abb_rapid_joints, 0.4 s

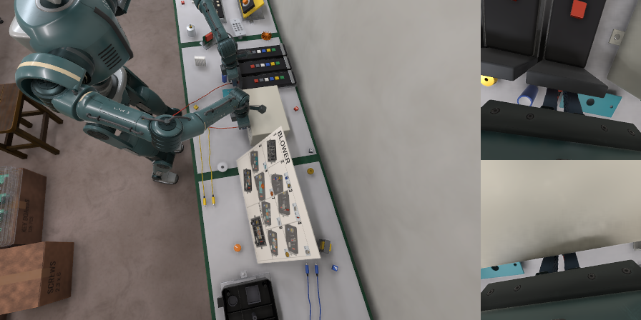R joints 81 18 -105 68 85 -64 38, 567 -86 49, 13 5 -99, 26 -97 -2, 11. L joints 74 32 -95 89 67 -75 76, 507 144 47, 14 4 -99, 24 -97 0, 11. Torso joints 430. Base. Camera 557 -592 948, 1 35 -94, 100 7 3
T_ROB_R: MoveAbsJ [81.5,17.7,-105.1,67.8,84.6,-63.8,38.0], vmax, fine, tool0;
T_ROB_R: g_MoveTo 10.6;
T_ROB_L: MoveAbsJ [73.7,32.0,-94.7,89.3,67.5,-74.6,75.8], vmax, fine, tool0;
T_ROB_L: g_MoveTo 10.6;
Set_torso [429.7];
Set_base [0.0,0.0,0.0];

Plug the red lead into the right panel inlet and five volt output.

T_ROB_R: MoveAbsJ [81.4,17.8,-105.1,68.0,84.5,-63.7,38.2], vmax, fine, tool0;
T_ROB_R: g_MoveTo 27.6;
T_ROB_L: MoveAbsJ [73.7,32.0,-94.7,89.4,67.4,-74.6,75.9], vmax, fine, tool0;
T_ROB_L: g_MoveTo 27.6;
Set_base [-0.7,-0.2,0.0];
